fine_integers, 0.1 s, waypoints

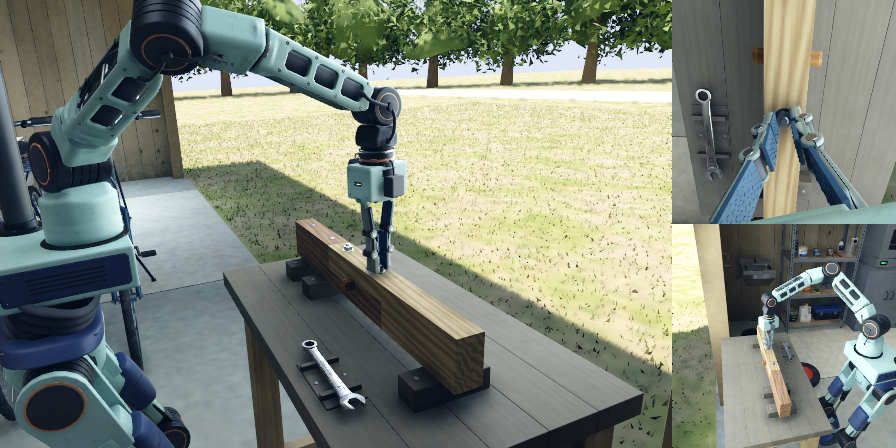R 502 -264 154, 0 0 -100, 97 23 0, 16. Base. Camera 25 -1009 492, 44 85 -29, 88 -48 -4
50244,-26394,15444,-19515,-24592,-58,1610,0,0,0

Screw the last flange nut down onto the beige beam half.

50236,-26397,15445,-19478,-24619,-56,3630,-5,-11,1
